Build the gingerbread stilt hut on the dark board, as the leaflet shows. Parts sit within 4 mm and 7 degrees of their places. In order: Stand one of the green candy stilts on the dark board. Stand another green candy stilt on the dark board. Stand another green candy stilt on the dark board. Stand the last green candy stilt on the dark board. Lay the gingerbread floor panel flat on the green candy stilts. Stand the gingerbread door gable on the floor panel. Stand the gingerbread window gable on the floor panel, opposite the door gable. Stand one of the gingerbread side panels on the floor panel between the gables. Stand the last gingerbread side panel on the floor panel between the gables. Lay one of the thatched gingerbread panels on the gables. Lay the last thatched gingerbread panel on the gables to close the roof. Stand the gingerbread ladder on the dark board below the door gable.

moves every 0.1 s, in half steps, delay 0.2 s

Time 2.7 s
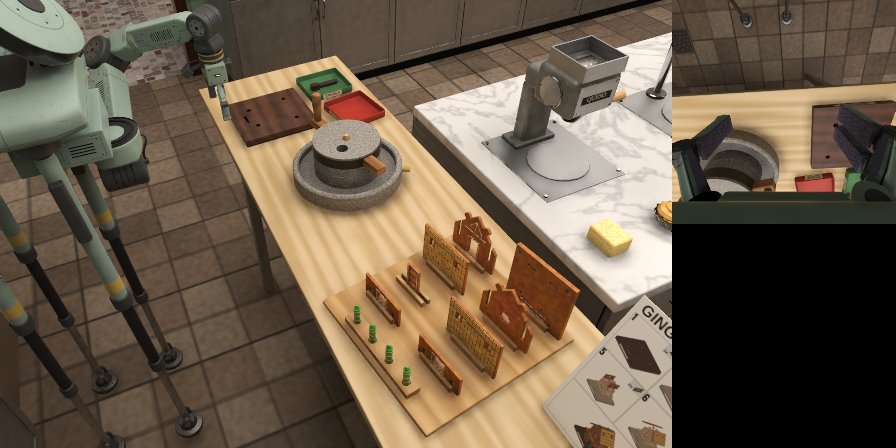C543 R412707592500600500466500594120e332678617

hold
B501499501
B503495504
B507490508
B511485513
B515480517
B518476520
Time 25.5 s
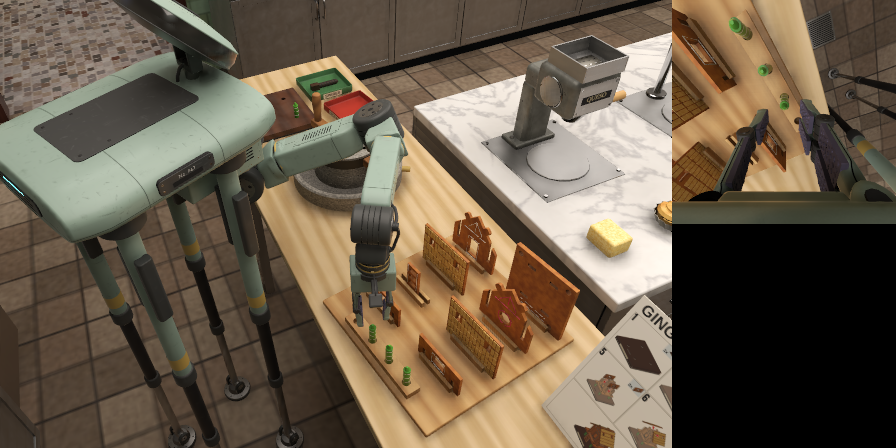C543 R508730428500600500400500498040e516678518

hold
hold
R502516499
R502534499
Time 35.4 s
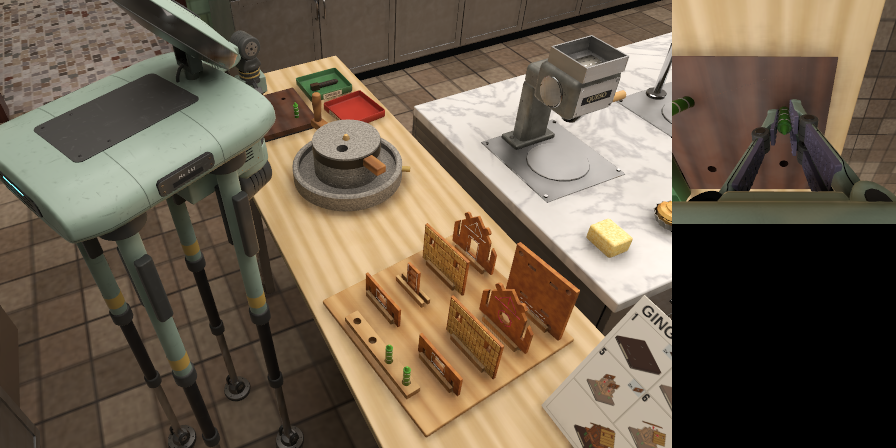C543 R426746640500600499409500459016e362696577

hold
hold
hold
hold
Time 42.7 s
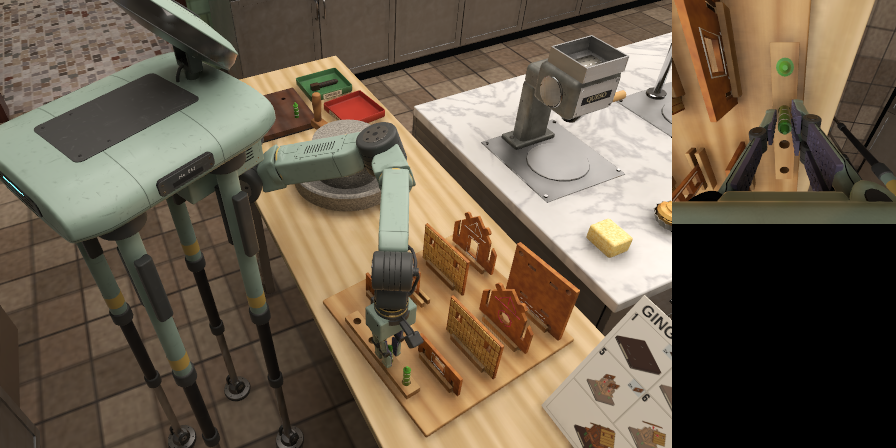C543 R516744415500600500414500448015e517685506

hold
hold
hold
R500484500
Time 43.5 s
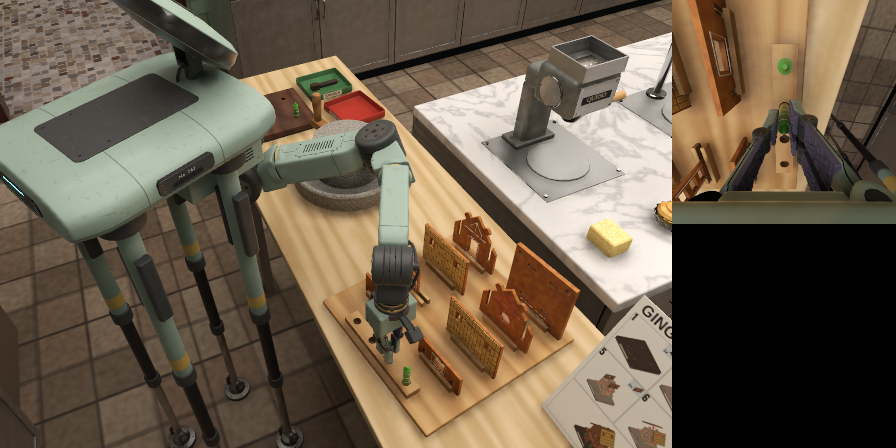C543 R516740416500600500414500448013e517683506

R508436574505500491500e499478558
R508438591505502491500e505492573
R507442600505502491500e499486580
R503446602507502491500e488474584
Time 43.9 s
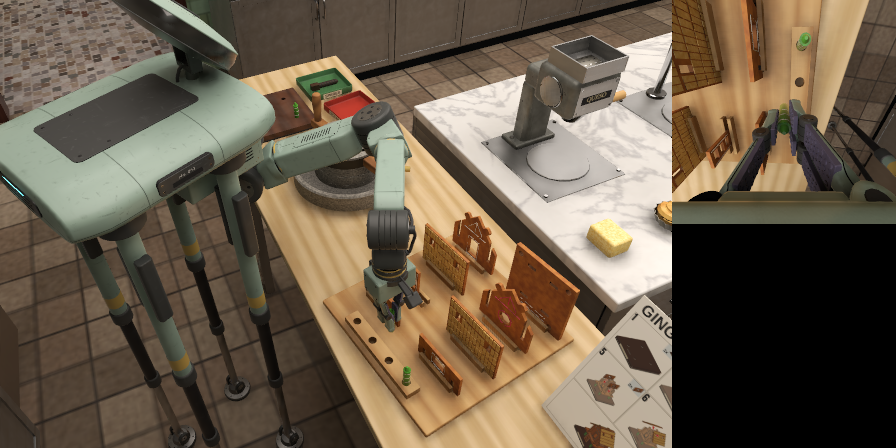C543 R518726428505600501414505449013e515677514

R501448603507502491500
R500450603505502491500
R498452606505502491500
R495454607506502493500
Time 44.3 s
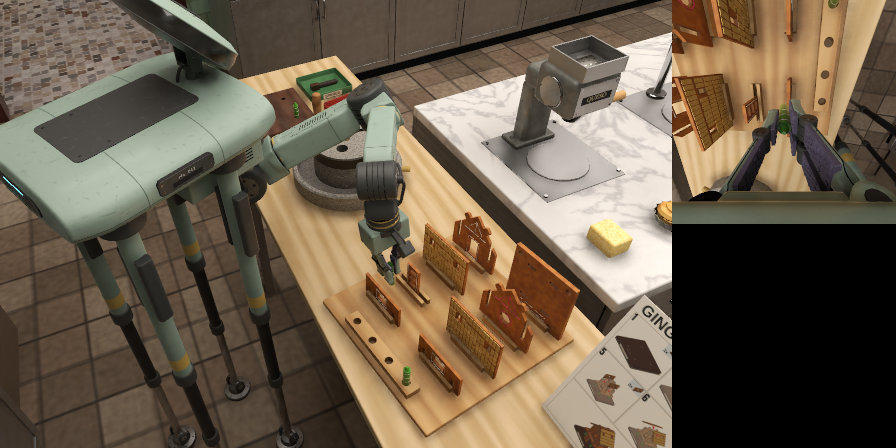C543 R518715449512599505414513450013e513672532

R492456606506502493500
R490458607506502493500e465498587
R489456609504502494500e454494591
R487460608504502494500e447496589
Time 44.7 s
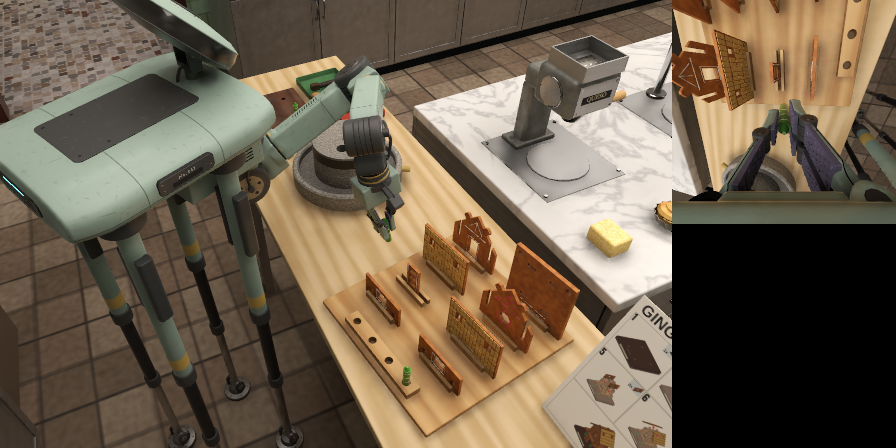C543 R517705471519598507414520452013e507669552

R482462608504502494500
R480464609504502494500
R481464611503502497500e421498589
R478468609503502497500e401490588
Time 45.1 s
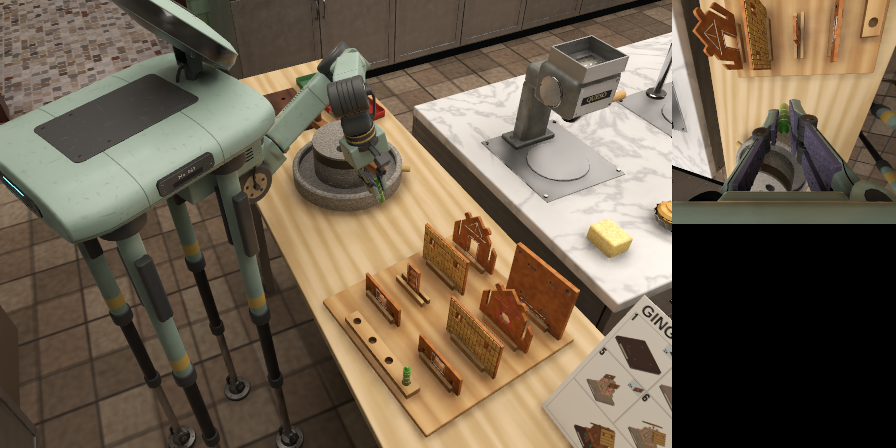C543 R513697494524597508415525454013e496669571

R473468612503502497500e382488587
R470470610503504497500e374496579
R470472610503502497500e372502569
R469474609503502497500e368508558
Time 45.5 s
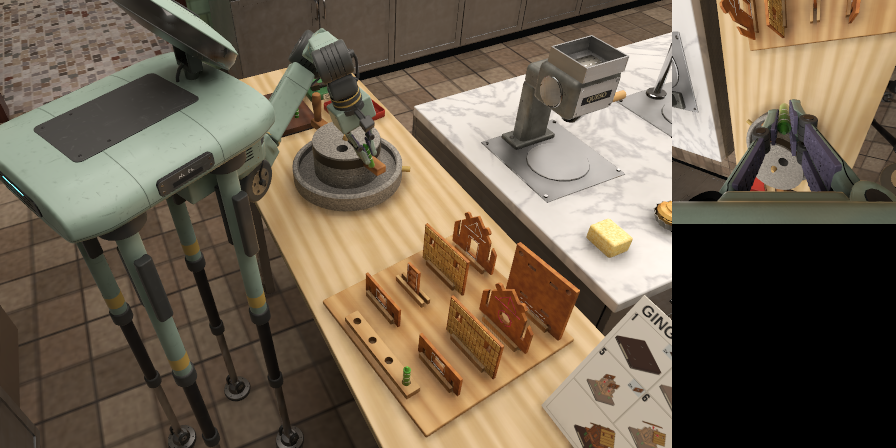C543 R508690517527596510415528456013e477669589

R468476609e357506545
R463478609502502499500e350508533
R461480608502502499500e355510518
R458484607e355514507
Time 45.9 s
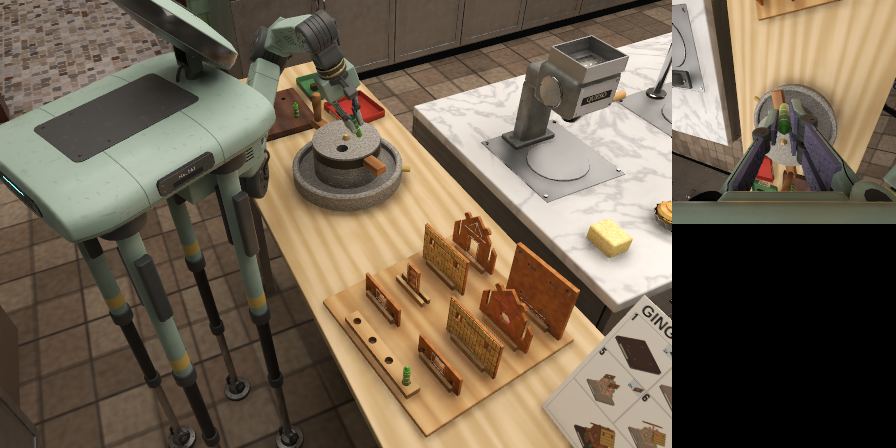C543 R501685539529595510415531458013e449670601

R457486605500502500500e362514494
R455488604e368512481
R452492607500502500500e372510469
R450496603501502502500e383504460
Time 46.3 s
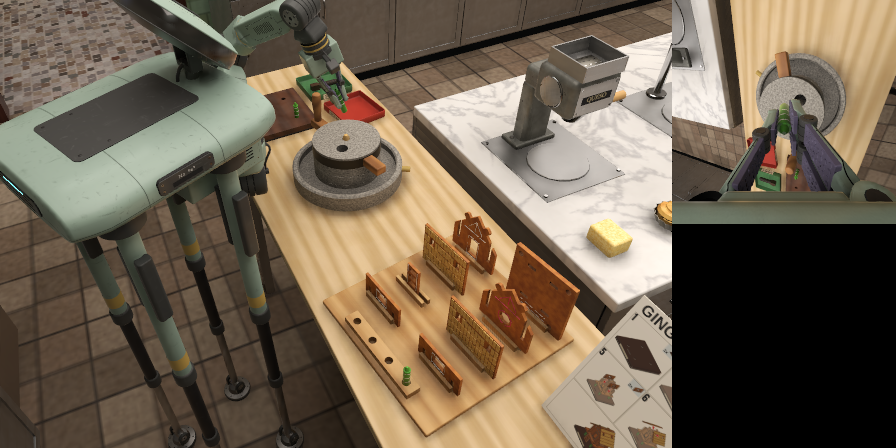C543 R492681562530595509414531460013e419673603

R448496604e403508461
R445500601501502504500e421508462
R445504601500502504500e431506460
R442508600500502504500e444508466
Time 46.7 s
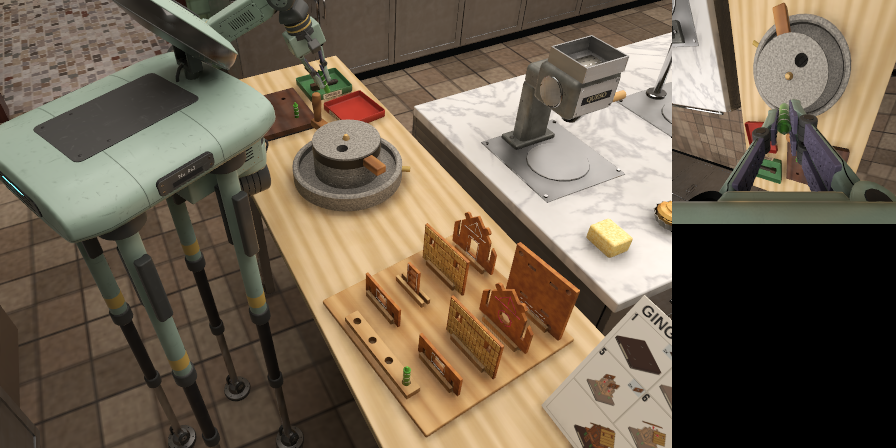C543 R481680583529595509413530461013e395675596

R441510596500500504500e453506469
R439516597500500506500e461504472
R437520596500500506500e465498471
R435524592499500509500e471498475
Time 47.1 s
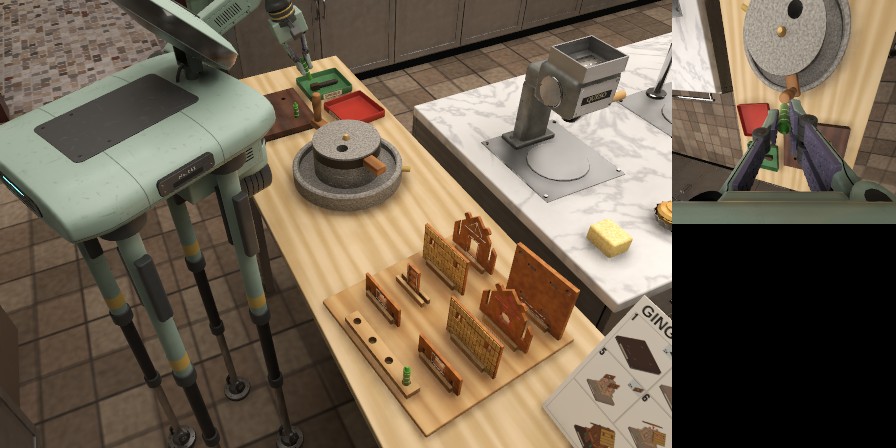C543 R469682604527596507412527461013e382677589

R434528590499500509500e481502484
R434532588499500509500e485496482
R433536586499500509500e489500487
R430542583500500511500e493510498
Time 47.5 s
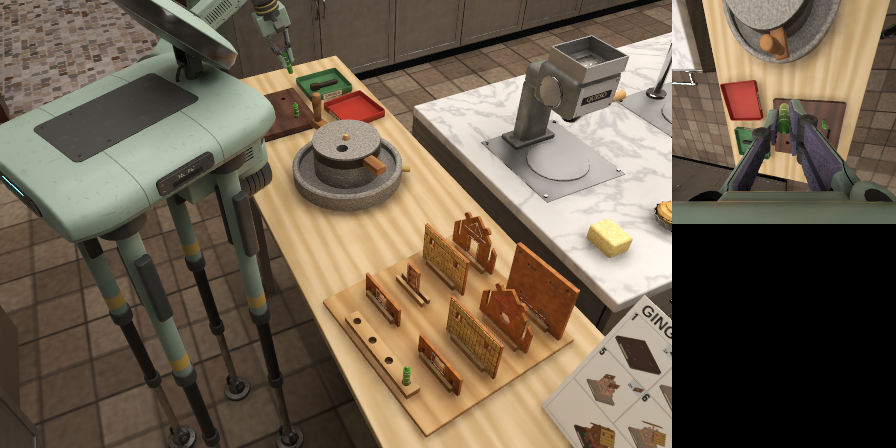C543 R455687623522597505410522461013e376677584

R434548577500500511500e496516506
R435554575498500511500e497500497
R436558572498500511500e500498500
R434564569498498511500
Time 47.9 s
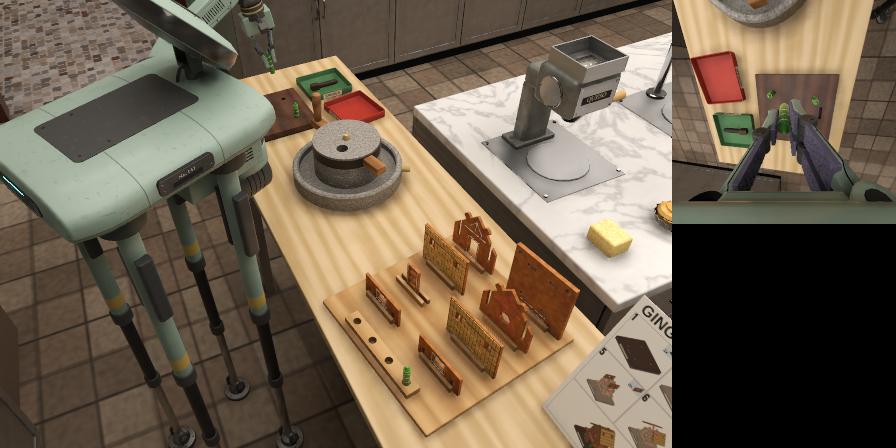C543 R440696640515599504409515461013e374679583

R436574566498498511500
R443580557498500511500
R447586551500500511500
R456590541500498511500
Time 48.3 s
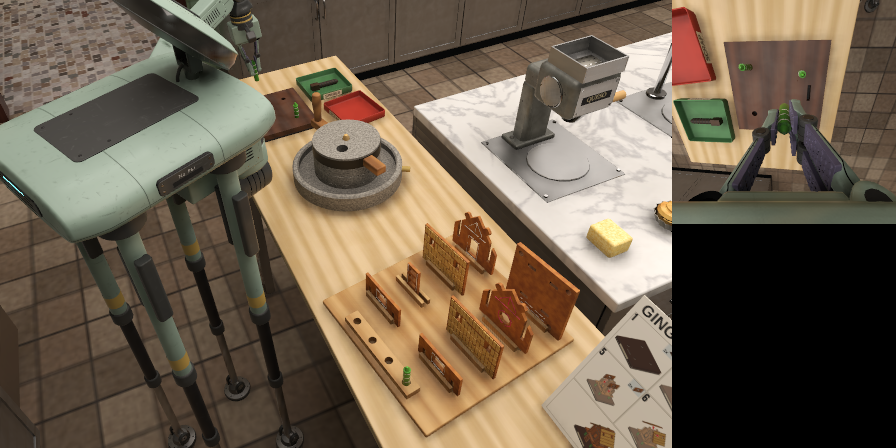C543 R426710654507600501409507460013e373682584

R467588530499498509500e495520504
R480580521e495506498
R487566511501500504500e496506500
R495550504501500502500
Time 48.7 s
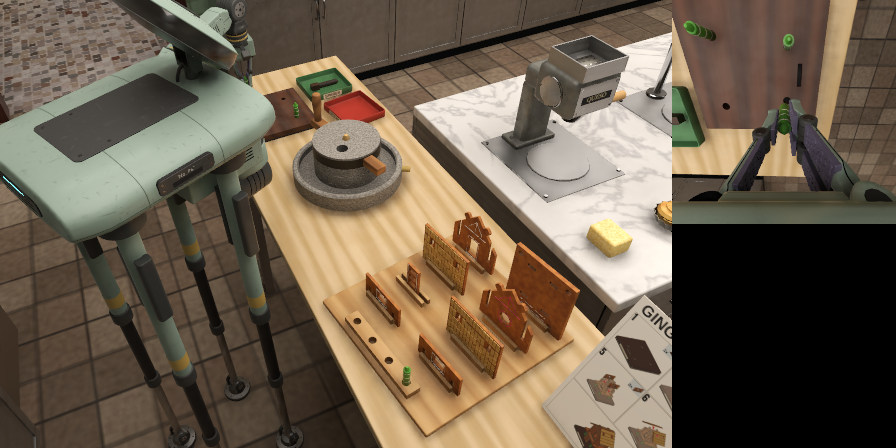C543 R417729662501600500409501459013e372688586

R499536503
R500520500
R502506499
hold
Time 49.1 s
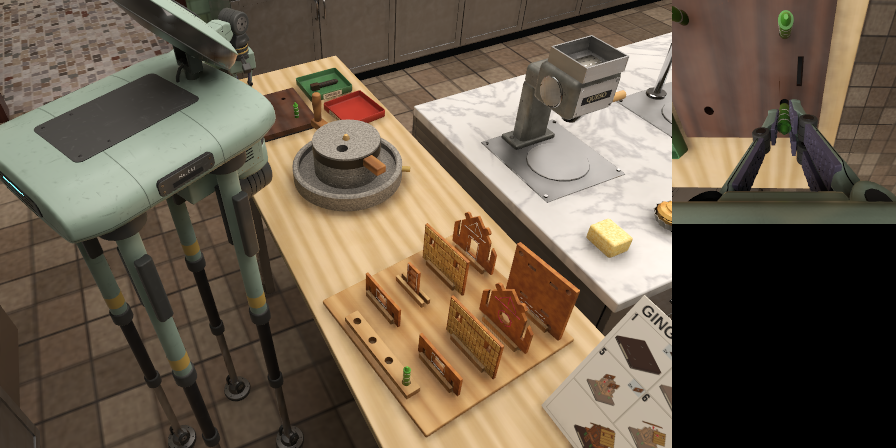C543 R415738663500600500409500459013e371691585

hold
R500502500
R500506500
R500508500
R500508500
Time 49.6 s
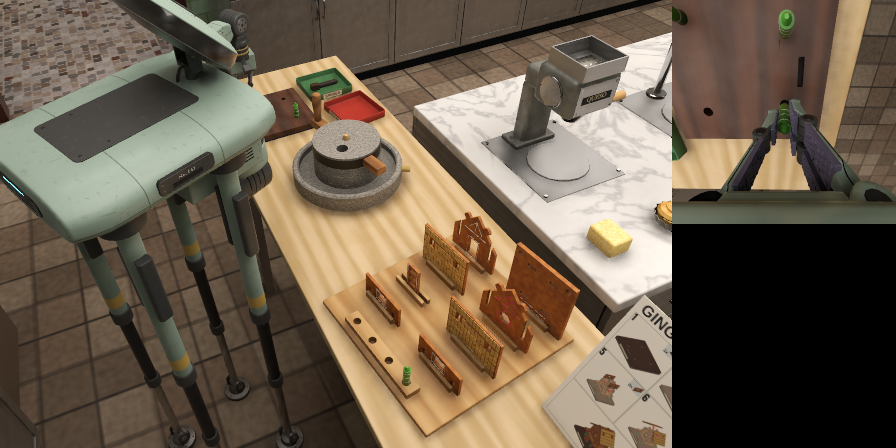C543 R416739663500600500409500459013e371691585

R499508498
R499508498
R500508500
R500510500
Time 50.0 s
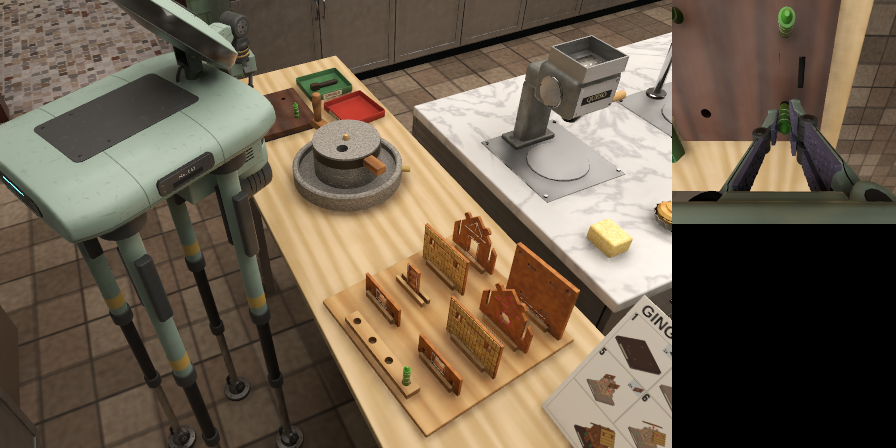C543 R416741662500600500409500459013e370692585

R500512500
R500512500
R500512500
R500514500
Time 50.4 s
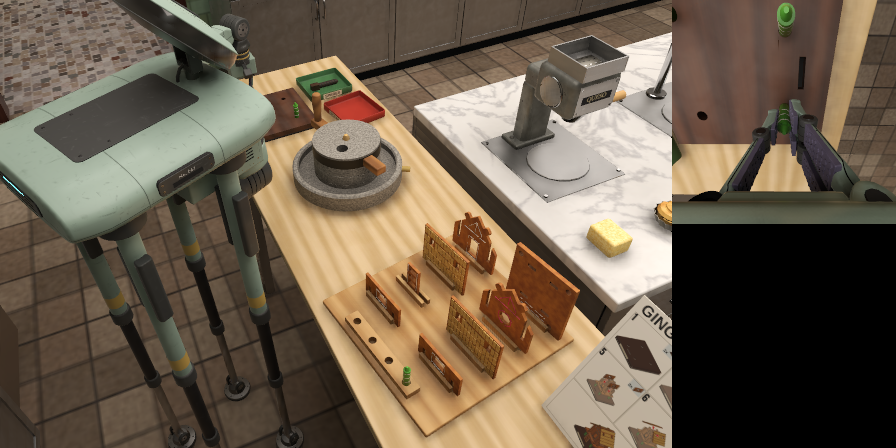C543 R415743662500600500409500459013e370693585

R500512500
R500510500
R500506500
hold
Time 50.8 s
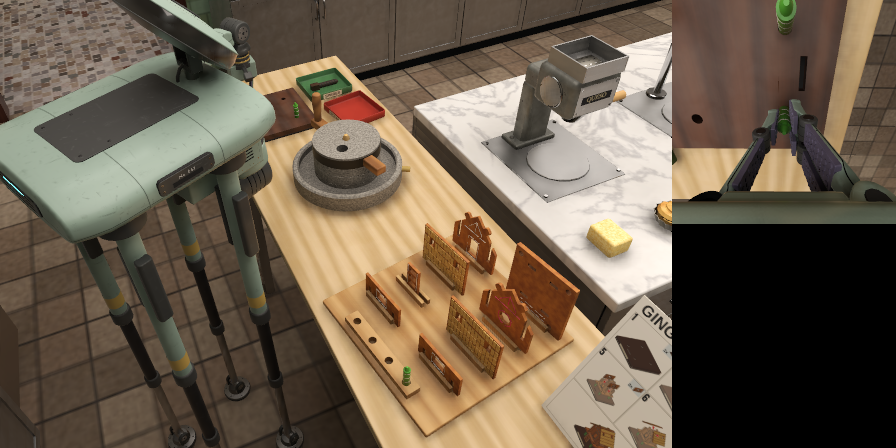C543 R415745662500600500409500459013e370694585

hold
R500502500500500500527
hold
hold
hold
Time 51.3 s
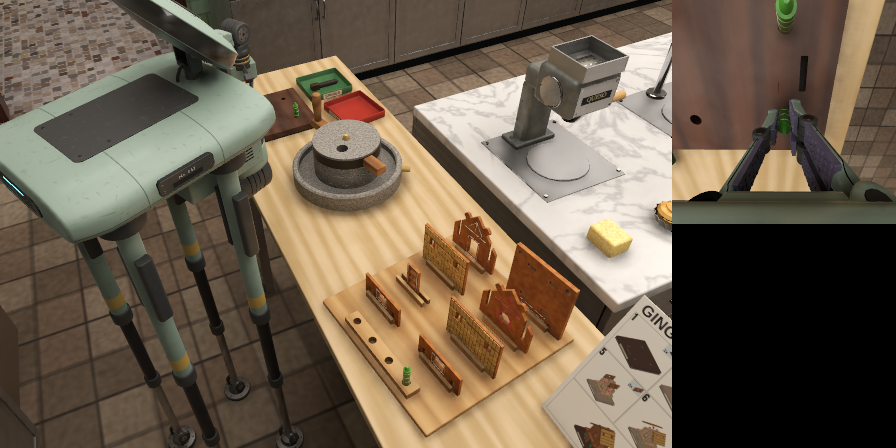C543 R415746662500600500409500459013e369695585

hold
hold
hold
hold
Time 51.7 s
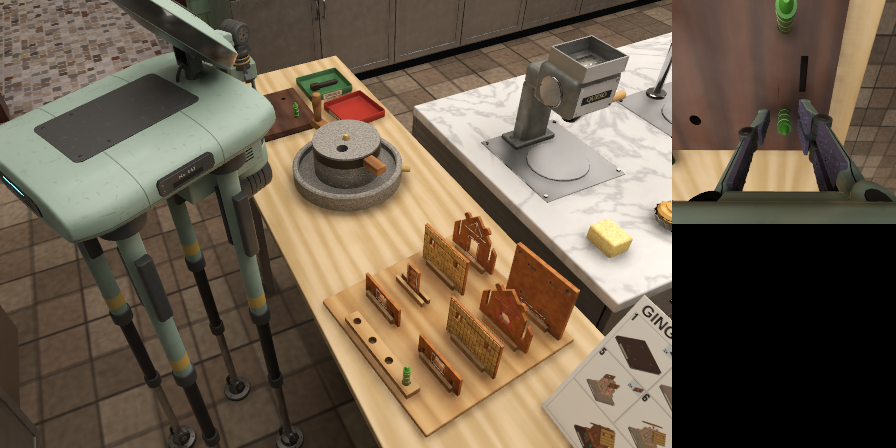C543 R415746662500600500409500459040e369695585

hold
hold
hold
hold
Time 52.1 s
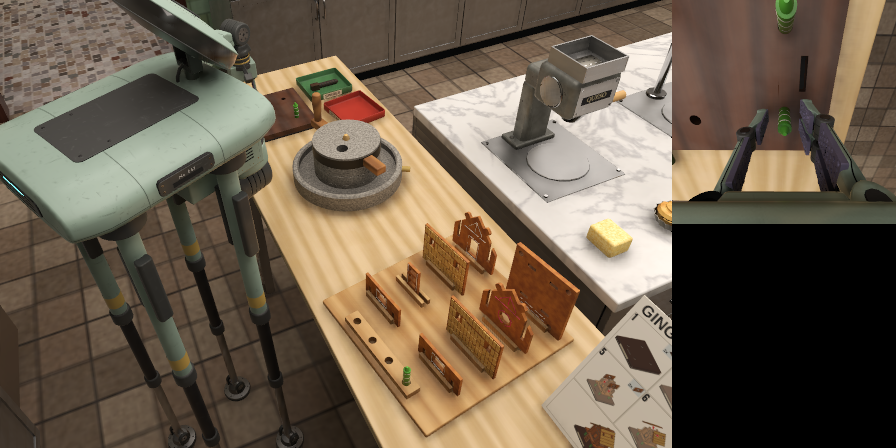C543 R415746662500600500409500459040e369695585

R500484500
R500464500
R502444499
R506434493498500501500
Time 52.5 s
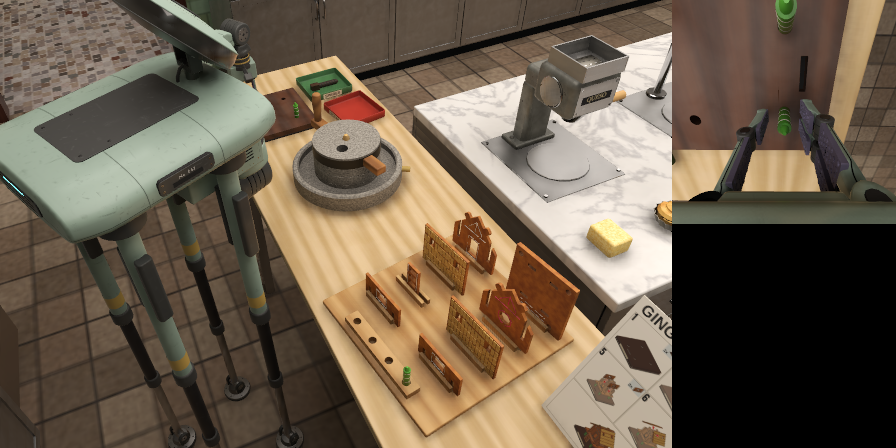C543 R415745662500600500409500459040e370694585

R520432469497500503500
R537436440497500503500
R549444421498500505500
R554456412496498506500
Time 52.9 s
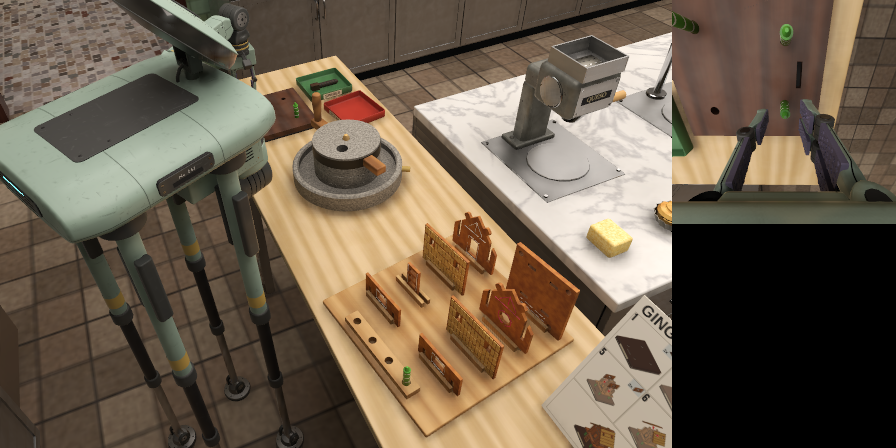C543 R417732660499600499409499459040e371688585

R558466406494498507500
R559470404494498507500
R560474401495500504500
R558476402495498504500e503488497
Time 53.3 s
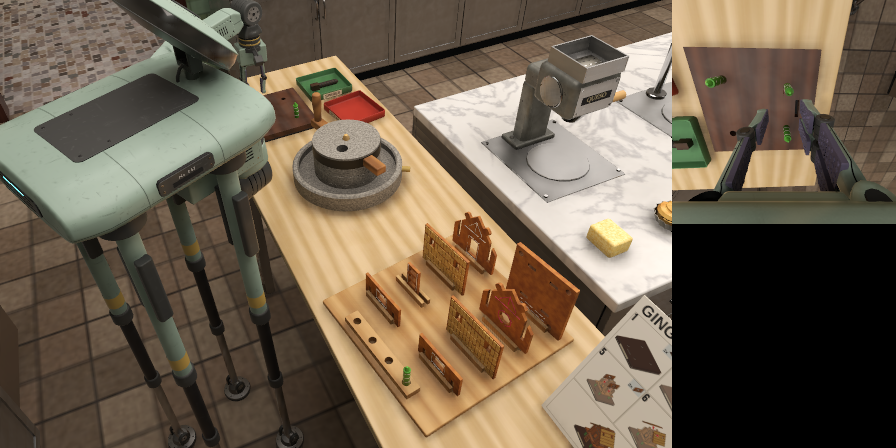C543 R428722642495600497409494459040e371680580

R558478402495498504500e507496506
R558480402493498505500e511500513
R559480398e516504519
R559482398494498502500e521500522
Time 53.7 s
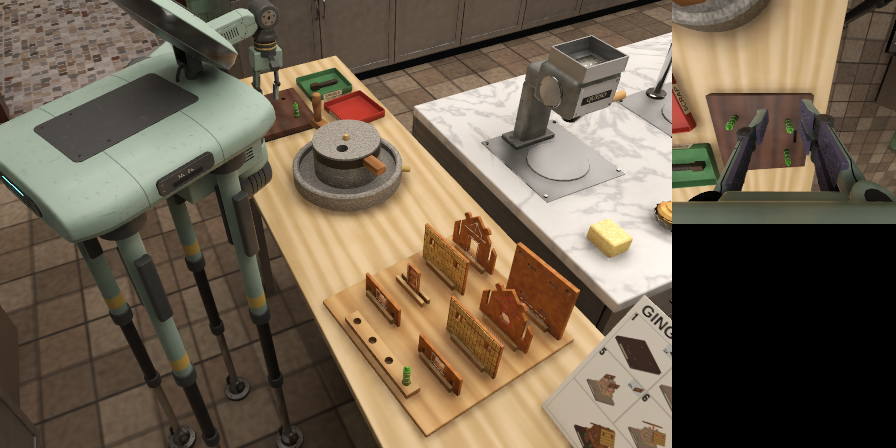C543 R441717622491599495410490458040e371676578

R557484398494498502500e527496524
R556486401495498504500e536498531
R557486398494498502500e544498536
R555486399494498502500e551494538
